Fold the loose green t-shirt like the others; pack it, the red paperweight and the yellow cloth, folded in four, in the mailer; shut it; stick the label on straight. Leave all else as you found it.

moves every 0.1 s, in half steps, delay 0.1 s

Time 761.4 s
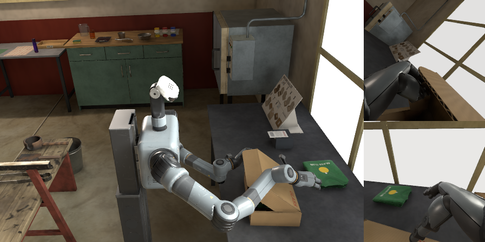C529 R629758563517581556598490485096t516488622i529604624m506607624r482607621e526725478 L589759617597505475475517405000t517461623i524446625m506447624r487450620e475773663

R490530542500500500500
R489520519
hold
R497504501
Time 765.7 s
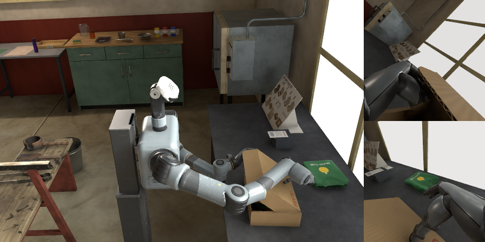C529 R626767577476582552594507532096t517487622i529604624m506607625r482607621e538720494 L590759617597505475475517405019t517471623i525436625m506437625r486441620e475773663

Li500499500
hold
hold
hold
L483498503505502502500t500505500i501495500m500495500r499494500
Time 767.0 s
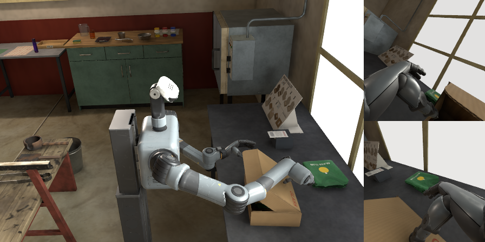C529 R626767577476582552594508532096t517487621i529604624m506607625r482607621e538720495 L578757629590525465457536417093t517508623i529399625m506398625r482398621e461760683

R497506501t499500501 L517484530524512511500m500497500
R496508500 L526478520523512512500
R493510501t500501501 L530476516523512512500
R493510501 L532474512522512510500
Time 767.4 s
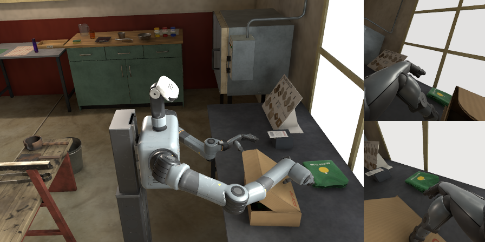C529 R626768577475582552594508532096t517487622i529604624m506607625r482607621e538720495 L582754634584539462446545429096t516512622i529398625m506393624r482393621e463749693

R491512500t499500500 L532472512522514510500
R491512500 L534470513524514511500e537438534
R492512499 L532474512524512511500e537438530
R494510499t499499499 L526480510517510510500e531450518
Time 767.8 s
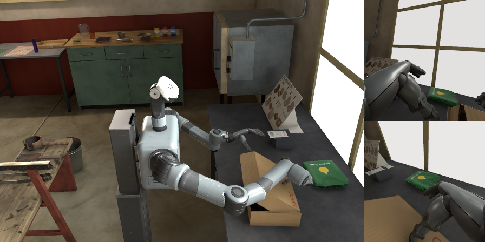C529 R624769577475581552594508532096t518488622i529604624m506607625r482607621e537721493 L590748637575553461435552445096t516512622i529398625m506393624r482393621e471734701

R496510500t499498499 L519486506512506508500e520462513
Rt498498499 L509490504
hold
R498506499 L500500500
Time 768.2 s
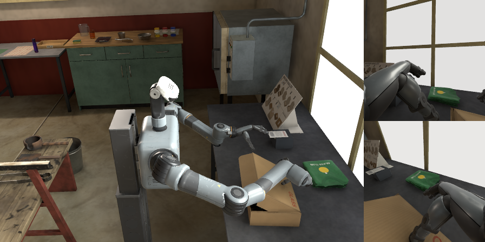C529 R624769577475581552594508532096t517488622i529604624m506607625r482607621e537721493 L592746638572558462431552449096t516512622i529398625m506393624r482393621e474729703

hold
hold
Rt498499499
hold
Rt498500500
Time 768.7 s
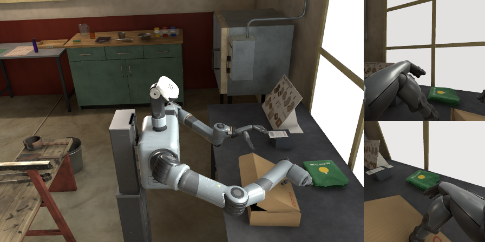C529 R624769577475581552594508532096t517487622i529604624m506607625r482607621e537721493 L592746638572558462432552449096t516512622i529398625m506393624r482393621e474730702

Rt499501500
Rt499502500
Rt499502500
Rt499503501
Rt499504501
Rt499505501
Rt499506502
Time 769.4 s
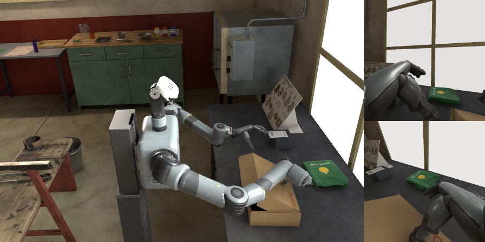C529 R624769577475581552594508532096t517488622i529604624m506607625r482607621e537721493 L592746638572558462432552449096t516512622i529398625m506393624r482393621e474730702

hold
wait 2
Rt499503500
hold
Rt498501499
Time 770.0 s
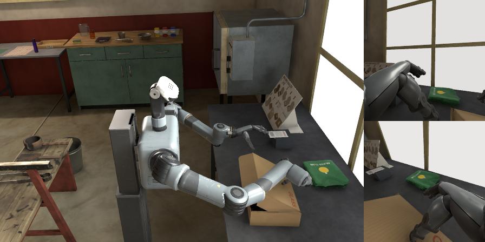C529 R624769577475581552594508532096t518491623i529604624m506607625r482607621e537721493 L592746638572558462432552449096t516512622i529398625m506393624r482393621e474730702

hold
hold
Rt498502500
hold
Rt499502501
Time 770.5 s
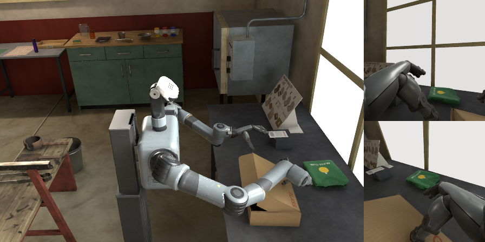C529 R624769577475581552594508532096t517492622i529604624m506607625r482607621e537721493 L592746638572558462432552449096t516512622i529398625m506393624r482393621e474730702

hold
hold
hold
Rt499501500
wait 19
Rt500501500
hold
L499498497502502501500
L499492487507504503500
L499486473513508506500
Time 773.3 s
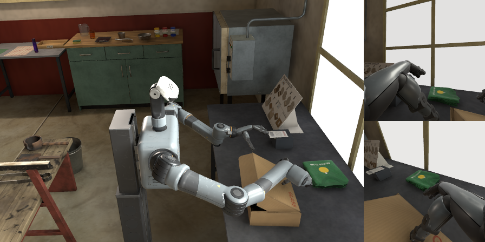C529 R624770577475582552594508532096t518492622i529604624m506607625r482607621e537721493 L592746638572559462431553450096t516512622i529397625m506393624r482393621e474729703

R498506499501500498500 L499478458518512508500
L499472449524514511500
R497508501 L498468445526514511500e554456502
R497508501t499501500 L497470444526516511500
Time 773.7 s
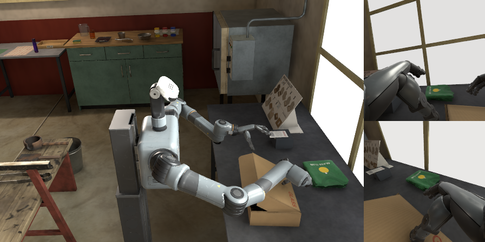C529 R624770577475581553594508532096t518492622i529604624m506607625r482607621e537721493 L592741628564568465424554465096t516512622i529397624m506393624r482393621e481723704

R497508501t498501500 L497472444526516511500
R497508501 L495476443523514512500
L491484437521512512500
R497508501 L484492432518512508500
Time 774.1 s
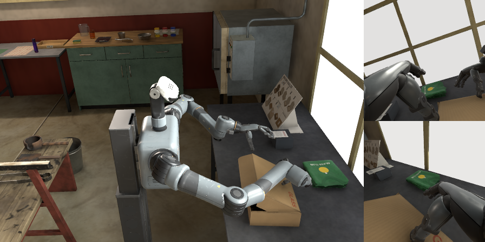C529 R623770577475581553594508532096t518492622i529604624m506607625r482607621e537721493 L590736616554579472416552483096t516512622i529397624m506393624r482393621e493718702

L481502426515510507500e565524468
R497508501 L477510424511508505500e567528458
L475514423509506504500
L474518425509506504500
